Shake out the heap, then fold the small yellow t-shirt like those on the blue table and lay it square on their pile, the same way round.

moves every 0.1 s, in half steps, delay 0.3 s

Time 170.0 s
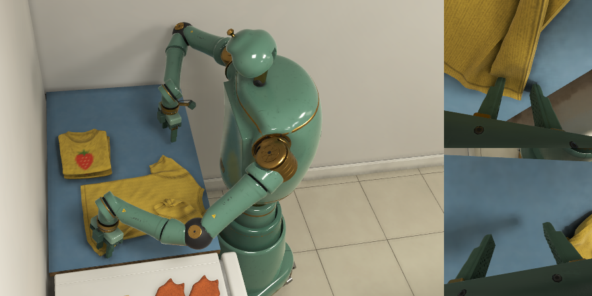C548 R486896618500600500545500411070e496829688 L441907491488599489571500429037e515846471

hold
L500502500500500500492
hold
hold
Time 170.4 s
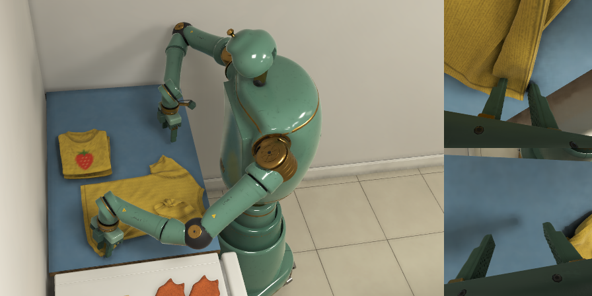C548 R486896618500600500545500411070e496829688 L441907491488599488571500429031e515846471

L500502498
L500502498500500500490
L500502498500500500490
L502504498500500500494
hold
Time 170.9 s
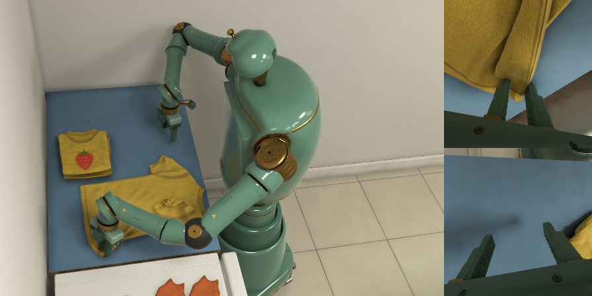C548 R486896618500600500545500411070e496829688 L441907491488599488571500429013e515846471

L502502498500498500504
hold
L500504500500500500495
hold
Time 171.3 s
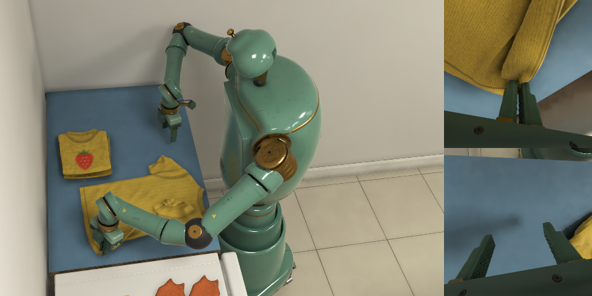C548 R486896618500600500545500411070e496829688 L441907491488599488571500429006e515846471

hold
hold
hold
hold
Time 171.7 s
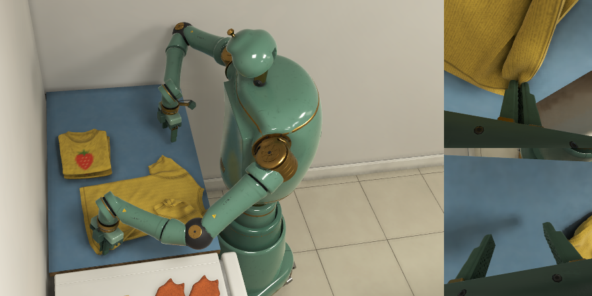C548 R486896618500600500545500411070e496829688 L441907491488599488571500430003e515846471

L498496500496506499500
L495488503492510497500
L491480505492512497500
L491474507492512499500
L490476509492512499500
L488476512492512499500
L485480516489514496500
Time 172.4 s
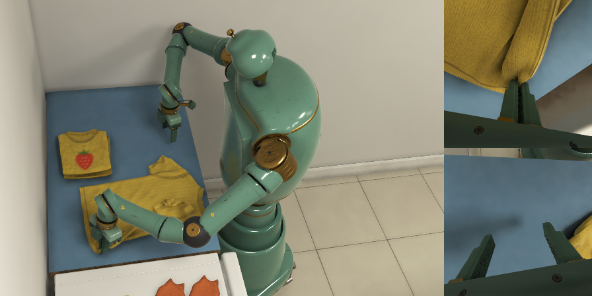C548 R486896618500600500545500411070e496829688 L439904491488598485566496425003e513845472

L486482520485516495500
L485482526483516495500
L483484532483516495500
L482488533483516495500
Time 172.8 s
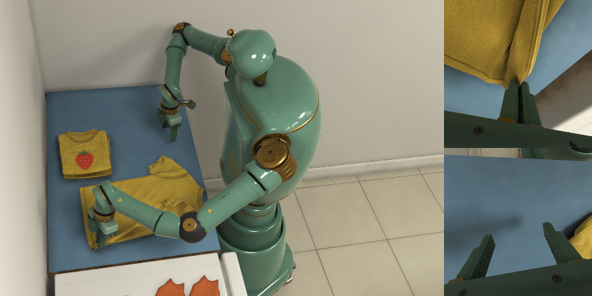C548 R486896618500600500545500411070e496829688 L437900494489597479558489419003e509842477

L484492532482516497500
L485498528482512497500
L485504526484508497500
L485512526484506497500
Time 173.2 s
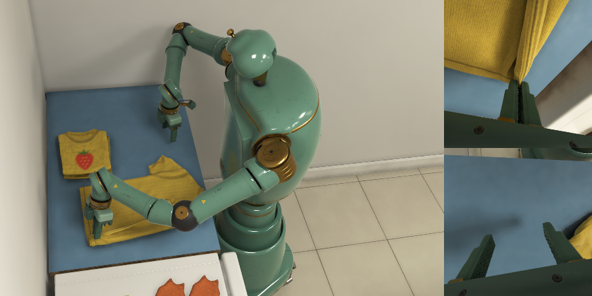C548 R486896618500600500545500411070e496829688 L433897501489594468548477415003e503840486

L487518526482504497500
L488520522482504497500
L488520520484504497500
L491516515484506497500
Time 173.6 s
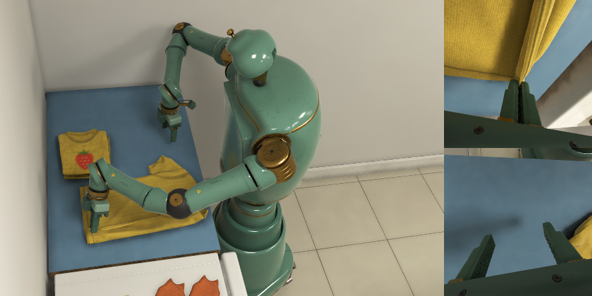C548 R486896618500600500545500411070e496829688 L430899506489590457542465416003e499840498

L494510511484506497500
L497504506490504498500
L500500502496500499500
hold
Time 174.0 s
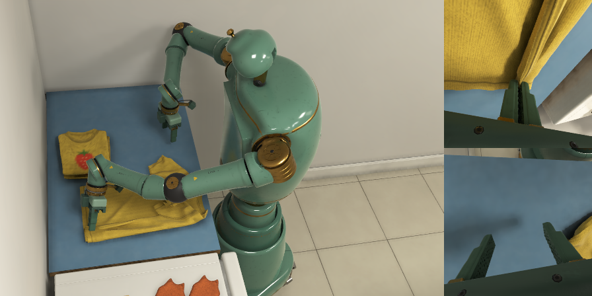C548 R486896618500600500545500411070e496829688 L428903510490584447539454420003e498839511

hold
L501500504498500500500
L500500510494500499500
L500500512494498499500
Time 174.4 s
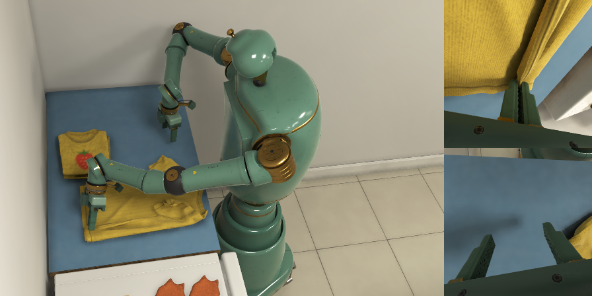C548 R486896618500600500545500411070e496829688 L427904510490583444538452421003e498839514

L500500510494498499510
L499498506
L499498504
hold
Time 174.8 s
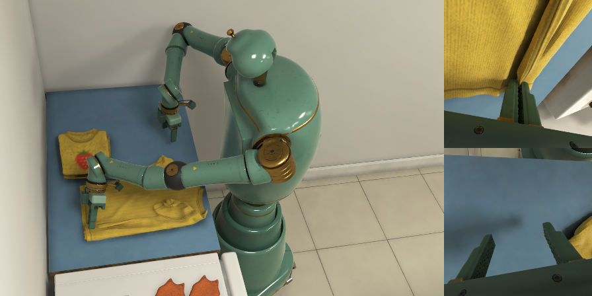C548 R486896618500600500545500411070e496829688 L427904512491581442538449423005e498837522

hold
hold
hold
hold
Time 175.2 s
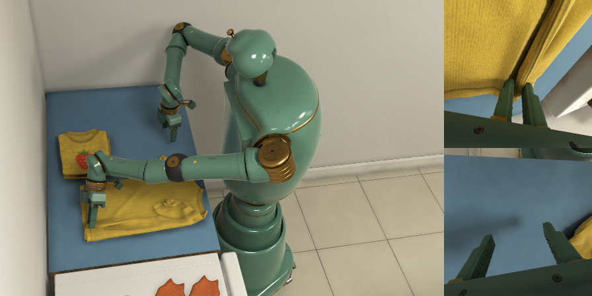C548 R486896618500600500545500411070e496829688 L427904513491580441538448424013e498837525

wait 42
L502498500500500500513
hold
hold
hold
hold
hold
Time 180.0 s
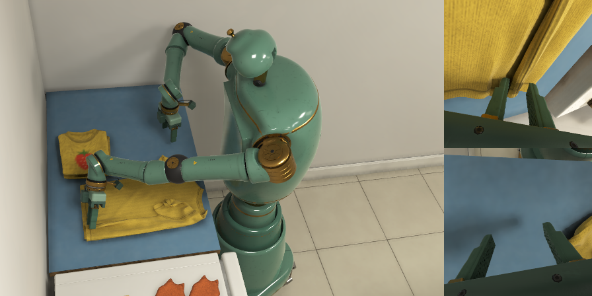C548 R486896618500600500545500411070e496829688 L427904513491580441538448424026e498837524

L500498502
L499496508
L499492516
L500486522
L502480527e503484533
L502480527e501488520
L502480523e495502479
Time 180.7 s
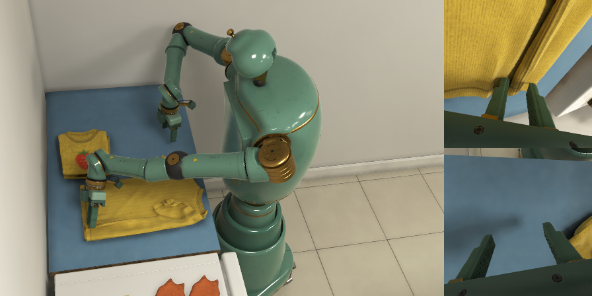C548 R486896618500600500545500411070e496829688 L427903515491580441538448424026e498835529

L506480513506504499500e491520419
L508476501512510500500e494524390
L512468492514514500500e502520393
L518458491516516499500e507514400
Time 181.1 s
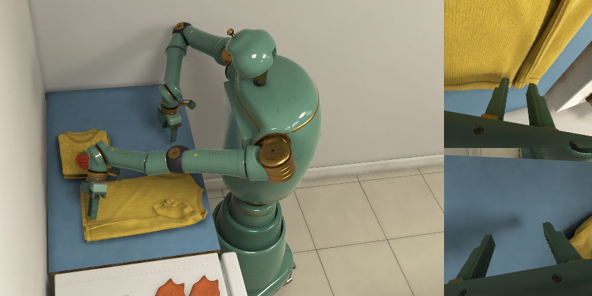C548 R486896618500600500545500411070e496829688 L427899520491580441538448423026e497836524

L520448489520518499500
L523446486520518499500
L525448482519520497507e514490417
L529454485513526492500e514484429
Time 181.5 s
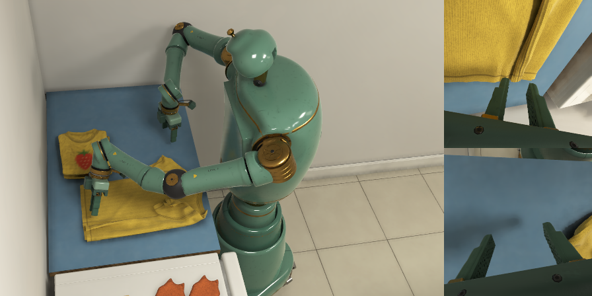C548 R486896618500600500545500411070e496829688 L430891520485586452529457414026e498839502

L533458483508530489510
R502498498500504500500 L536460482506532487500
R503496494500506500500 L540460480504532487508
R504492489500506500500 L544460477504534489500
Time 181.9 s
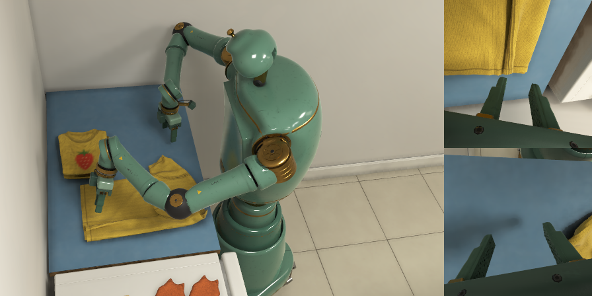C548 R486896618500600500545500411070e496829688 L436881516480592466512467406041e502837486

R507492485500506500500 L547460475504534489508
R509490481500506500500 L549460474504534487500
R510486477500508500500 L551460474506532487507
R511484473500508500500 L553462474506532487500
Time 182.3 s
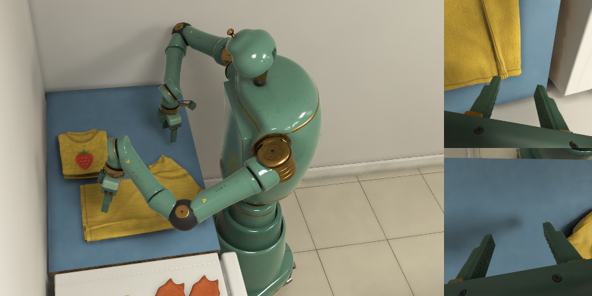C548 R487895616500600500542500409070e494829687 L444872512479594473486470405057e506834474

R511484471500506500500 L555462475504534489508
R511484469500506500500 L555464475504534489500
R513484470500508500500 L553466474504534487507
R513484470502508500500 L553468474504534487500e533484461
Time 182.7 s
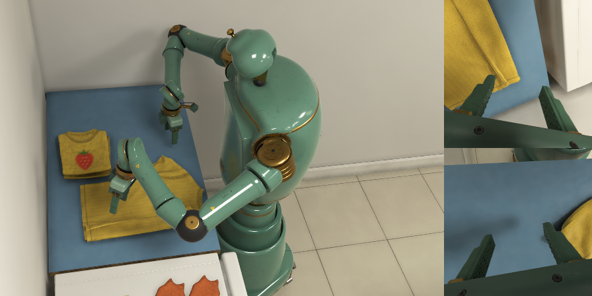C548 R489892611500600500537500407070e490829682 L455864507482597482462476411072e513829463

R514482468500506500500 L551468476504534489508e535480461
R514482468500506500500 L551470476506534489500
R511482469500506500500 L548470478506534487508
R511484473500508500500 L544476481504534487500
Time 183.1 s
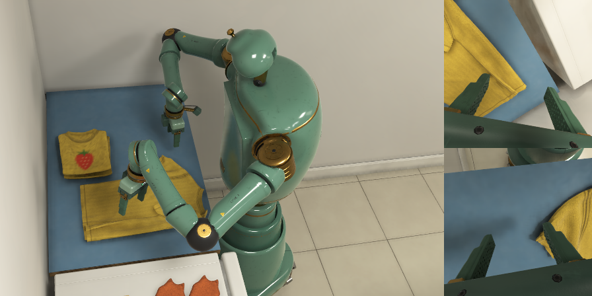C548 R491889605500600500532500405070e484829675 L466857502485598488439482423087e520826454

R510486475500508500500 L539478482504534489507e529470472
R510488477500506500500 L535480484504532489500e526468476
R509488481500506500500 L531482487504532489508e521470481
R507492485500506500500 L526486490506534489500e516476489
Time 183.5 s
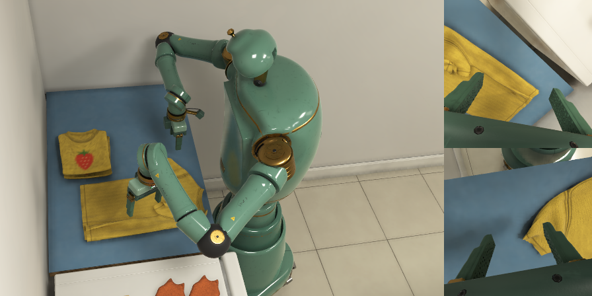C548 R494886598500600500526500404070e479828668 L475852497491599495421490440102e527821448

R504494489500506500500 L519490493506530489500e512480492
L511494496503518492500e505486497
hold
hold
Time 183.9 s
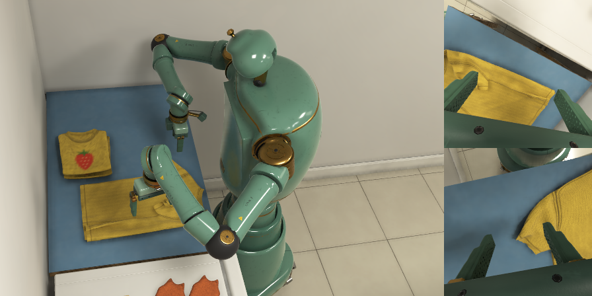C548 R495884595500600500522500403070e476827664 L481849494498600500408498461110e531816445

hold
R494508499500506500492 L489500496499500504500
R487518496500512500484 L477502490497502506500
R479528494498514500500 L468504486497502506500
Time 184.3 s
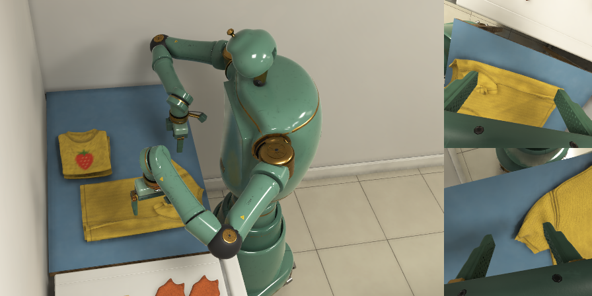C548 R495883594500600500521500402070e476827663 L482848494500600500406500466110e531815445

R475532494498512500492 L460504483497502506500
R476534496500512500500 L455504480497502508500
R480534497500512500500 L453504478497502508500
R486536498 L453504478497502508500
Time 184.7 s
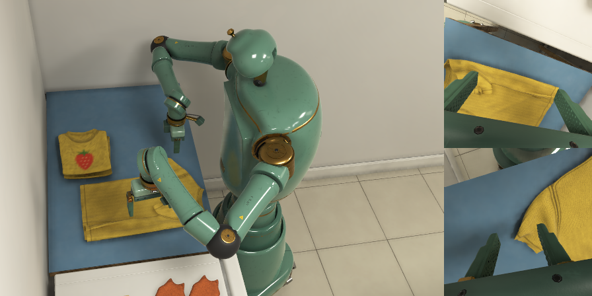C548 R492888593500600500513500401046e478830664 L477849492497600499406497467110e529817446

R490538496 L453504480497502508500
R492538497 L454502482499502508500e481522517
R494536499500502500497 L460504483499502506500
R496530499500502500497 L468502484497502508500
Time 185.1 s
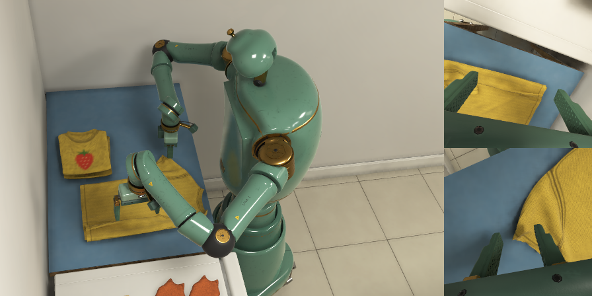C548 R488896593501600500507500400046e479835664 L466850488492600497405492469110e526819449

R498522500 L477502490497502508500
R500512500 L489500496
hold
hold
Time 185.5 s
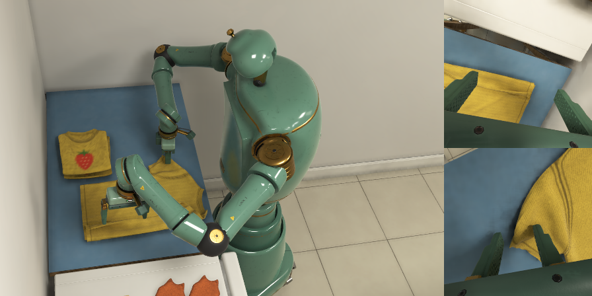C548 R486903592501600500506500400043e480839663 L458851484488599496405487470110e523823451

hold
R500502500
R500506500
R500508500
R502508500
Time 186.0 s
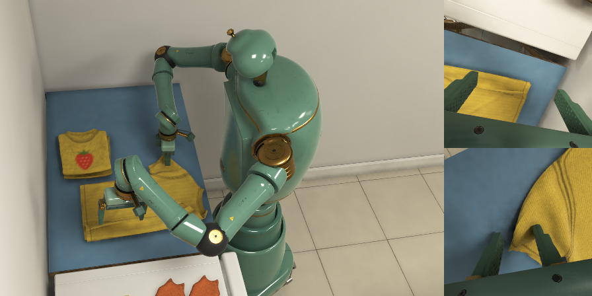C548 R486904592501600500506500400043e481839663 L457851484487599496405486471110e523823451

R502510500
R500510500
R500510500
R502510500
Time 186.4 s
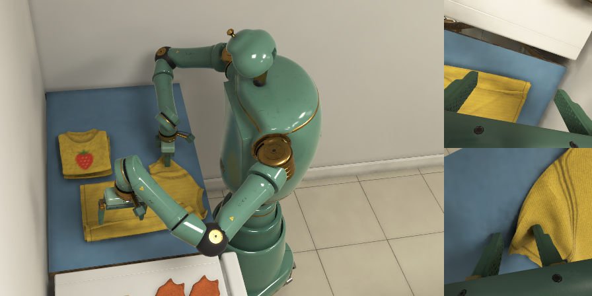C548 R486906592501600500506500400043e481840663 L457851484487599496405486471110e523823451

R502508500
R500500500
hold
R502500500
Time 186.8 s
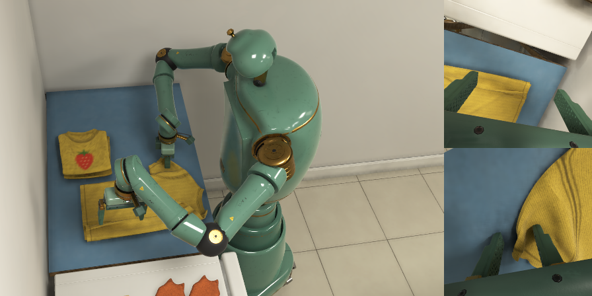C548 R486908592500600500506500400043e482841663 L458851484486599496406486471110e523823451

hold
hold
R500500500
R500500500500500500492
hold
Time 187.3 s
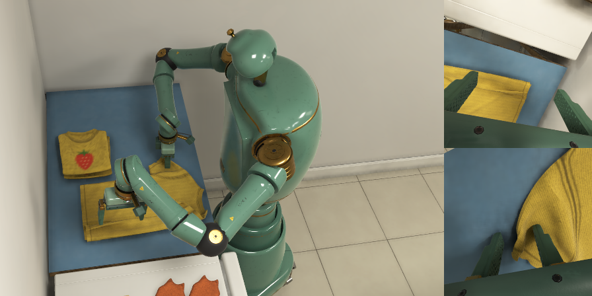C548 R486908592501600500506500400043e482841663 L457851484487599496405486470110e523823451

R500500502500500500491
hold
R502502500500500500491
R502502500
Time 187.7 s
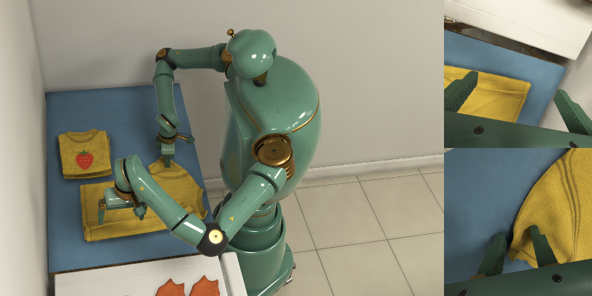C548 R486908592501600500506500400026e482841663 L457851484487599496405486470110e523823451

R502502500500500500492
hold
R500502500500500500491
hold
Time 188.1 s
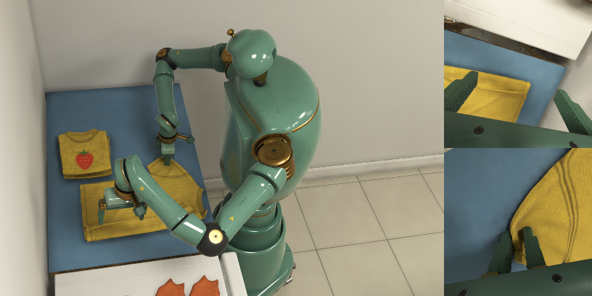C548 R486908592501600500506500400009e482841663 L457851484486599496405486470110e523823451

hold
hold
R502504502
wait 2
R501492496502498500500
R501480492506496501500
R502468486506496501500
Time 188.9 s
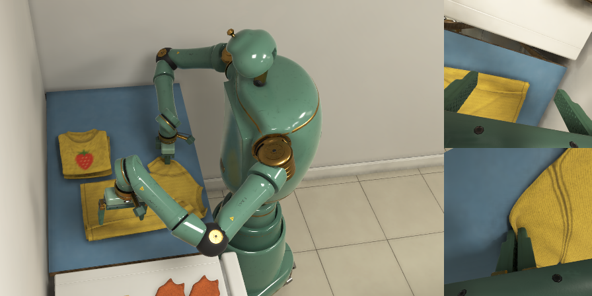C548 R486908592500600499506499400003e482841663 L458851484486599496406486470110e523823451

R505462483506496501500
R506458479506496501500
R506458475506496501500
R508460465508494501500
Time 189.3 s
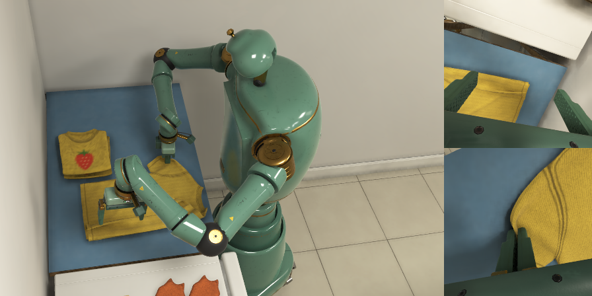C548 R487903590500600502509502400003e478838659 L457851484487599496405486470110e523823451

R512462455510492502500
R516460444510490502500
R517462436510490502500
R519470434510490502500e486474404
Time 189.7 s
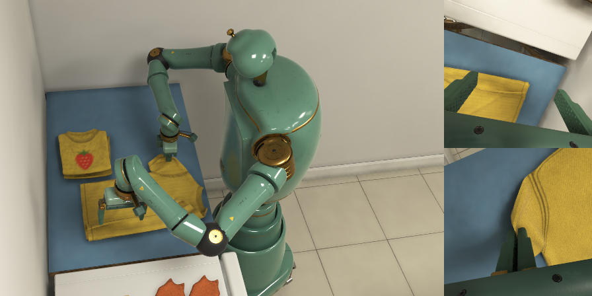C548 R488895584499600507512507401003e472832647 L457851484487599496405486471110e523823451

R519480434508490501500
R519490438508490501500
R516498442508490501500
R516506444508490501500
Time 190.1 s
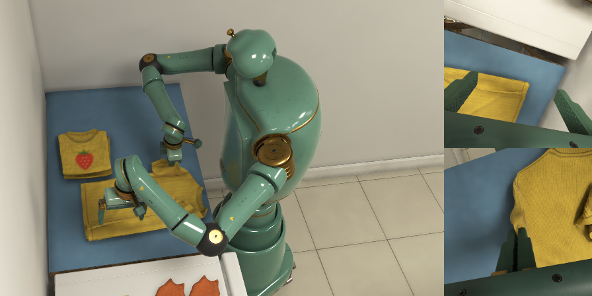C548 R492888570497599515519515403003e469826627 L457851484487599496405486470110e523823451

R515510448508490503500e518506428
R514512452508490503500e519506434
R514512456508490503500e522510439
R511516461508492503500
